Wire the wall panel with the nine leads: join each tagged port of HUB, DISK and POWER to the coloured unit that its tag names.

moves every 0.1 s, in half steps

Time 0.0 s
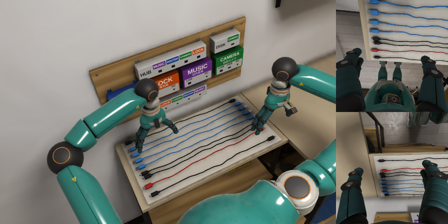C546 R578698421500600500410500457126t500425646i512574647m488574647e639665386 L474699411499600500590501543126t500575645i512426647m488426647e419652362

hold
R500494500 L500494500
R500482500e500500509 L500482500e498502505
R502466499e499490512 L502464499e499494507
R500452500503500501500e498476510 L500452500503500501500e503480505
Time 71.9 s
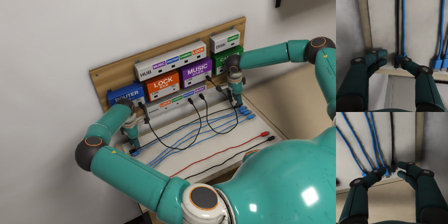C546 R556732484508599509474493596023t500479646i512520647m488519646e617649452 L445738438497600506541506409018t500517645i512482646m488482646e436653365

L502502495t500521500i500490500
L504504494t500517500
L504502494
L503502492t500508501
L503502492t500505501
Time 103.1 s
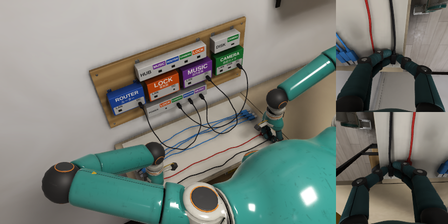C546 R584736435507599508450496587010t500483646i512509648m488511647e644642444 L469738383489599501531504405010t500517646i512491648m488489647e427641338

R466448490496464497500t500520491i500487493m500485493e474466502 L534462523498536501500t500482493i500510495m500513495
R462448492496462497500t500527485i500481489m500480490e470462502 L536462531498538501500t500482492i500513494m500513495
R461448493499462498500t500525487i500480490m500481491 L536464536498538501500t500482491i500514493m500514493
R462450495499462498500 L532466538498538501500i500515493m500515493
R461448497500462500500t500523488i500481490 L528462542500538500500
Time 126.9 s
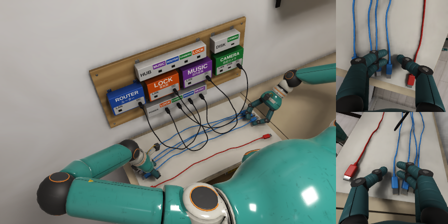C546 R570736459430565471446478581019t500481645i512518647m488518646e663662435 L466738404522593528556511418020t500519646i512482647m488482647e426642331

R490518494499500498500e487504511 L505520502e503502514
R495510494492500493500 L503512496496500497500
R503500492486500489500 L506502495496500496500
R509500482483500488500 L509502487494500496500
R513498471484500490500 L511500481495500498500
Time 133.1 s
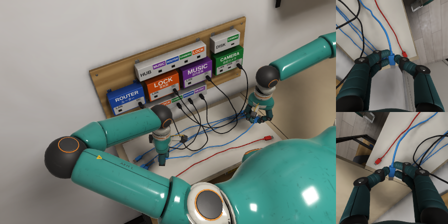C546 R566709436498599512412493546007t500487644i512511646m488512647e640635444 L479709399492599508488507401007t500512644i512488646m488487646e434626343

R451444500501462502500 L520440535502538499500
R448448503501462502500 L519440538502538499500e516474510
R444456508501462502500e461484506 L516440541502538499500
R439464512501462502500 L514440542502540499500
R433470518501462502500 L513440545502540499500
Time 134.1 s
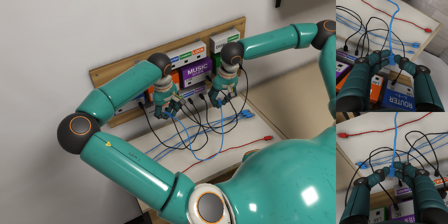C546 R534691444488599508403490480007t500487644i512511646m488512647e615632448 L486679422501599514428510431007t500512644i512488646m488487646e442617353

R434480533502462504500 L505450551502538499500
R436480537502462504500e448502499 L504450554502538499500e526490534
R436482541501466502500e445502496 L505448555502540499500
R438482542501472502500 L503450556503538501500
R453486539503482501500 L500452558503532501500
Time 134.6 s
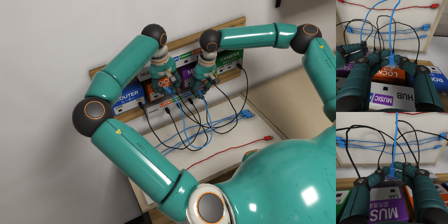C546 R514686455484599504415488449007t500487644i512511646m488512647e600633448 L488663438507599513408512464007t500512644i512488646m488487646e449615363

R470496535t500519490i500485493m500483492 L496462560502524499500
R487498522501498502500t500518491i500486494m500484493 L493474548502514499500
Rt500517492i500487494m500485493 L492490533
L495498516
hold
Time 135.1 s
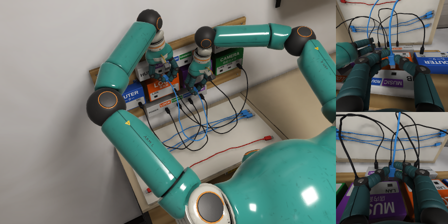C546 R512685458483598504416488447007t500487644i512511646m488512647e596634448 L487659447509599513405512472007t500512644i512488646m488487646e455616371

R500500500
hold
hold
R498500505500498500500 L496500506500502500500
R495502516499494498500 L492500515498504501500
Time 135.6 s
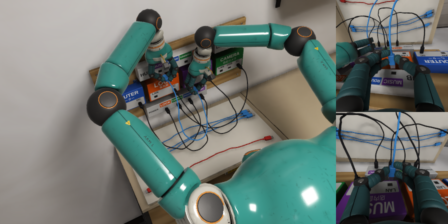C546 R511685459483598504417488446007t500487644i512511646m488512647e596635448 L486659448509599513405512473007t500512644i512488646m488487646e455616371

R493502521499494498500 L490500521496506500500
R493502521499494498500 L488500521495506498500
R493500517 L491500518
R496500513 L493500513
R496500511503500501500 L494500510
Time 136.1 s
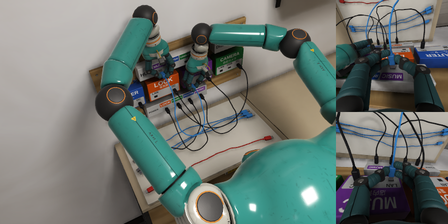C546 R510686464484599503419488443007t500487644i512511646m488512647e593636447 L484659453510599510404512476007t500512644i512488646m488487646e459618376

R496500511 L494500510
R496500515 L492500511503498501500
R496500520501502502500t500519491i500486494m500483493 L489502514t500482491i500515493m500516493
R495500522t500521490i500484493m500481492 L486502521503498501500t500479489i500517492m500518492
R495500525503504501500t500523487i500482491m500479490 L484502521503496501500t500477487i500519491m500520490
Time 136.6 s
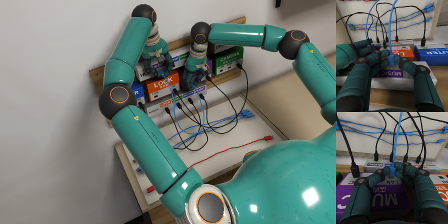C546 R509685466483599503419488443007t500488644i512512646m488513647e591637447 L483659455510599511404512475007t500512644i512488646m488487647e460619378

R495500527t500523487i500481491 L482502522
R496502529 L480504523504496503500
R497502521 L486504516503498501500
R499502512502502499500 L493502508501500502500
R500502504500500500500 L497500504498500501500e501492497
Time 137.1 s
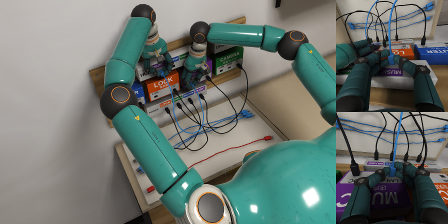C546 R508685467484599504419489443007t500489644i512512646m488513647e590637447 L482659456510599511404512476007t500511644i512488646m488487646e461620379

R500502496499498498500 L504500498496502502500e503492496
R499502494 L505500497498502501500e501494497
Rt500522488 Lt500478488i500519491m500520491
Rt500521489i500482492m500480491 Lt500483492i500514494m500515494
Rt500523488i500481492m500479490 Lt500481491i500516493m500517493
Lt500478489i500518492m500519492
Lt500477488i500519491m500520491
hold
R499502498t500518490i500486493m500483492 L501500497t500482491i500515493m500516493
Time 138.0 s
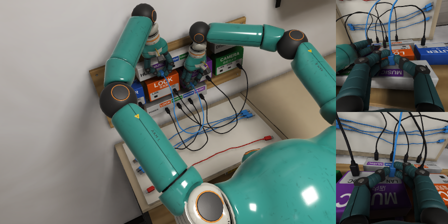C546 R508686467484599503419489443007t500488644i512511646m488512647e590636447 L483659456510599510404512476007t500512644i512488646m488487646e461619378

R500500500t500506497i500496498m500494497 L499500498t500494497i500504498m500505497
Rt500495500i500505500m500504499 L499498498t500505501i500495500m500496500
R500498500t500493501i500507501m500506500 L499496498t500507501i500494500m500495500
R504488494t500493501i500507501m500506500 L500488491t500508501i500494500m500495500
R511476486498500501500 L504478480t500505501
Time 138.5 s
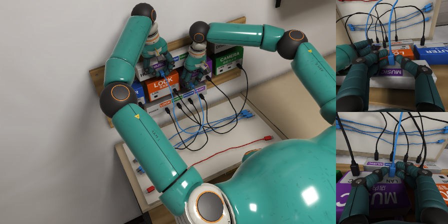C546 R509685466484599503419489442018t500482645i512517646m488517646e591636447 L482658455510599509404512476018t500518645i512483646m488483646e461618378

R526470467498502501500t500498501i500501500m500501500e530476503 L511474459499498498500t500502500m500499500
R542472450496504502500e549470505 L514478437499494498500i500500501
R557480454492514502500t500501500e569482508 L502494428497484495500t500499500e453482436
R571490472487524504500e580496509 L486514431496472491500i500501500e450494436
R574500488480530505500e587506508 L474528439495466489500
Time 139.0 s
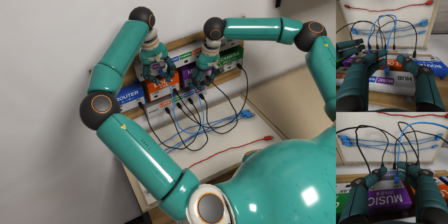C546 R521679456482598499414484452021t500481645i512518647m488519647e606631448 L483655439512599510408515465020t500519645i512482647m488482646e451614365

R570504497479530506500 L470532448494464487500
R568504502479532506500 L468530453494464487500
R568504502479532506500 L469530455494464487500
R569504504480532505500 L470532457495464489500
R568506506480532505500 L468536458495464489500
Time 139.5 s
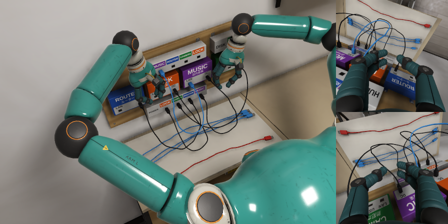C546 R538679456475596488406473480020t500481645i512518647m488519647e628635448 L476663427519598510425521438020t500519645i512482646m488482646e439619350

R567508509480532505500 L466538459494464487500
R566512512479532506500e572504478 L465538461494464487500
R564514513479532506500e568506475 L467540465496464488500e480514445
R565514514480532505500e565512474 L468542467495464489500
R563518515480532505500e562510471 L469544469495464489500
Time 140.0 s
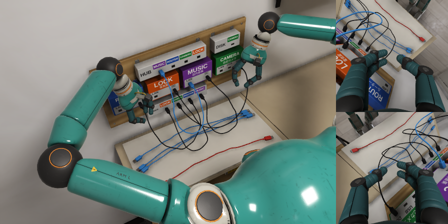C546 R557682459463591479407467518020t500481645i512518647m488519647e648637441 L466674416526596514456524414020t500519645i512482646m488482646e433624335

R562526516480532505500 L468550471495464489500
R558530518480532505500 L470548475496464488500
R554536518480532505500 L472552476495464489500
R546540520480532505500 L474554479495464489500
R539546521480530505500 L478556482495464489500
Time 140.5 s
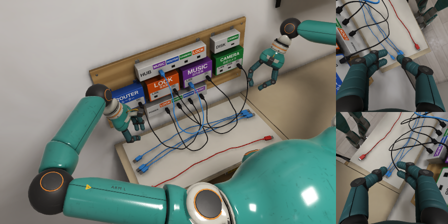C546 R572691464451584475420468551020t500481645i512518647m488519647e661641434 L458688410530593519490523403020t500519645i512482646m488482646e429630324

R532554520481532507500 L481560485496464487500
R524560517481532507500 L483560488496464488500
R516562514480532505500 L486562489495464489500
R509564513479532506500 L489562492495464489500
R504566512479532506500 L493562495496464488500
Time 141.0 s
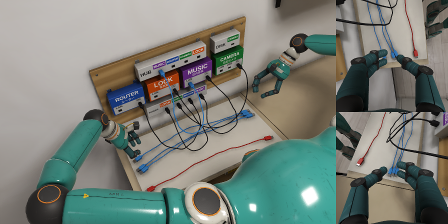C546 R578707469439576476441477577020t500481645i512518647m488519647e666646431 L454704406532591526525518405020t500519645i512482646m488482646e428635318

R500568509480532505500 L494562496496464488500e498508496
R496568506480532505500 L497562499495464489500
R495568507481532507500e498522505 L500562500495464489500
R492566506485528505500 L502568499495466489500
R491564504488522504500 L502570499497468490500
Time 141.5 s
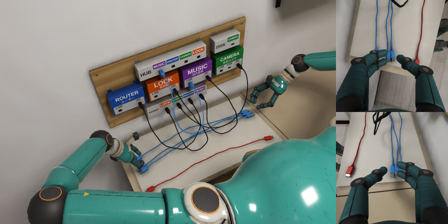C546 R577723471430569482465489593020t500481645i512518647m488519647e665653433 L454720406532589532554510417020t500519645i512482646m488482646e427638319

R495546503492514502500 L500554500498476492500
R496522502496506500500 L500536500498486496500
R498504501 L500516500
R499502498500500500500 L500506500500498500500
R500500500 L500500500
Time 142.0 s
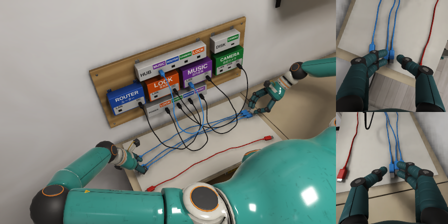C546 R575731472428567484473494596020t500481645i512518647m488519647e664656434 L454731406531588535567506426020t500519645i512482646m488482646e426640321

hold
hold
R487502493508498503500 L513506507504502503500
R474504484519496506500 L530514516505502506500e502498526
R454510471519496506500 L544520521507500505500e500496540
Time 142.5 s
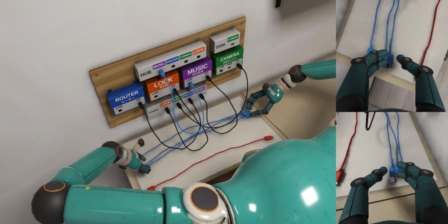C546 R572732470426566489472485595020t500481645i512518647m488519647e665656434 L458732408529588537566510426020t500519645i512482646m488482646e426640324

R439514463513498504500 L548522525508500507500
R446520469508500503500 L537526520507500505500
R466520486 L517526512504500503500
R481520494 L507522505
R487520497 L504516503
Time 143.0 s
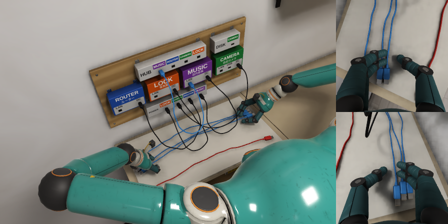C546 R561737464425565492472480594020t500481645i512518647m488519647e661659437 L465739412526587541566515426020t500519645i512482646m488482646e427641333

R494514496499500498500 L504510498
R500506496496500497500 L505506493
R505500484493500499500 L516502483496500497500
R510500475490500498500 L524498472493500495500
R513496471490500498500 L515488477495500494500t500501500m500501500
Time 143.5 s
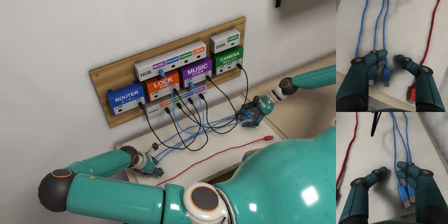C546 R562738460426566488472486595020t500481645i512518647m488519647e661660437 L468739408528588538566511426020t500519645i512482646m488481647e427642332

R512490474492500497500 L496474487
R524482490494500496500 L464472491496500497500
R540474509495500498500 L438474488494500496500
R548478530495500498500 L443482488496500496500
R547488546495498498500 L464490491
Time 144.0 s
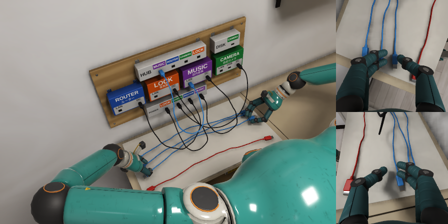C546 R571733462427567484471491595020t500481645i512518647m488519647e666656433 L458733405531588535567506426020t500519645i512482646m488482646e426640323

R536494545495498498500 L484496495
R521496534
R510498520
hold
R500500500
hold
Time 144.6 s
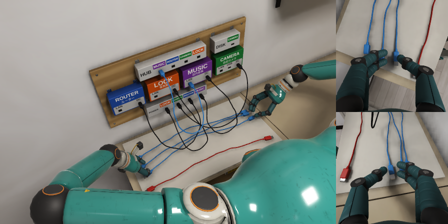C546 R575733468428567482471493595020t500481645i512518647m488519647e665657433 L457733404531588535566506426020t500519645i512482646m488482646e426640322

L501500502
R489502492501492502500 L513502504499498498500
R475502481504482503500 L529506510496496496500
R468506476505478502500e479508517 L539512512493496495500e501496538
R469510478507478501500e478508518 L540516513496494496500
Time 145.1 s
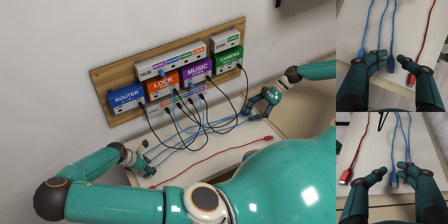C546 R570734464430567476459490591020t500481645i512518647m488519647e663658435 L463735406533588533569502427020t500519645i512482646m488482646e426640326

R476518483505486502500e484512512 L529520510496496497500
R484520490 L514524506
R490518494 L506520504
R496512496497500499500 L504514500
R502506490495500498500 L508506494
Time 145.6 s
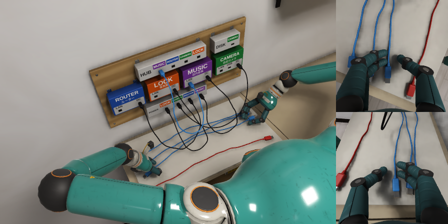C546 R567738462430567473455489589020t500481645i512518647m488519647e660661438 L467739408533589533569501428020t500519645i512482646m488482646e427641332

R505502484491500496500 L512502488
R513500471 L514502484
R520500459 L516502483
R523500448m500499500 L518502482
R523500448 L518502482
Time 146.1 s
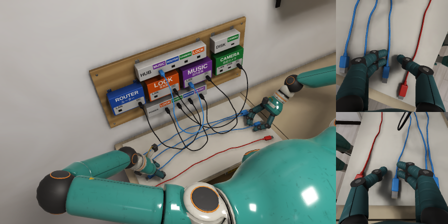C546 R571738453432567471455493589020t500481645i512518647m488519647e664659434 L470739404533588533569501428021t500519645i512482646m488480647e427641331

R521498456 L514500484m500503500
R515494468 L510496488
R507484483502500495500 L505488493497498504500
R502478495504500489500 L501478497494498510500m500501500
R501480502510500479500 L497478499487500518500e506476521
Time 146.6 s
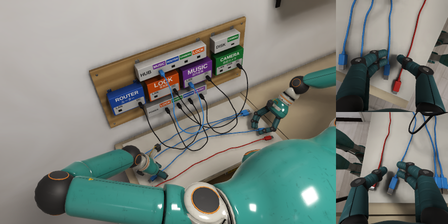C546 R574735446434570472455493589020t500481645i512518647m488518647e668654430 L472737401530590531570502429020t500519645i512482646m488483647e427639329

R499488503514502471500 L497488499479500526500m500499500e512474546
R498494505516502465500 L495492498478498531500e515476557
R498496505516502465500 L495494498478496531500e518478563
R500496504516502465500e470476521 L492492497478496531500
R500494504516504465500 L492490497478498531500
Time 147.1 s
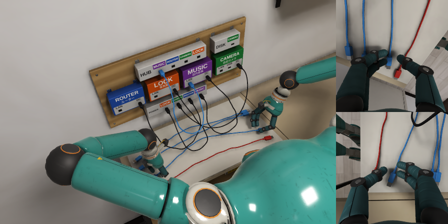C546 R575734447458589484454495589020t500481645i512518647m488518647e663647434 L470734400503599513570507429020t500519645i512482646m488482647e431633344

R498492505518504464500 L494492496480498528500
R499494507518502464500 L494494496483498524500
R501496506516502465500 L496498497489500514500
R500496504516502465500 L499498498496500506500
R498494505516502465500
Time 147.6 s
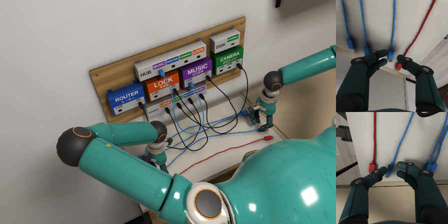C546 R575732448492600501454495589020t500481645i512518647m488518647e651644442 L468732399485599501569511429020t500519645i512482646m488482647e436630354

R498494505515502468500 L500500500
R500496504512502479500
R501498502505502488500
hold
hold
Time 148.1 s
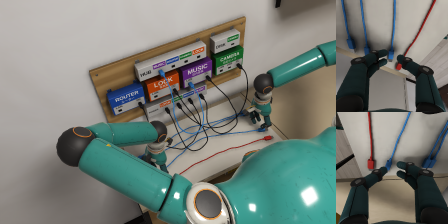C546 R576731449507599508455496589020t500481645i512518647m488518647e641644446 L468733399485599501569511429020t500519645i512482646m488482647e436630354

R500502500500506500500t500499500m500501500 L497506499500502500500i500499500m500499500
R502506499500514500500 L495510498500504500500
R503508496500522500500e494498501 L493514499499508498500e501502502
R503508496500528500500 L491516500500508500500
R503508496500532500500 L493516499500506500500
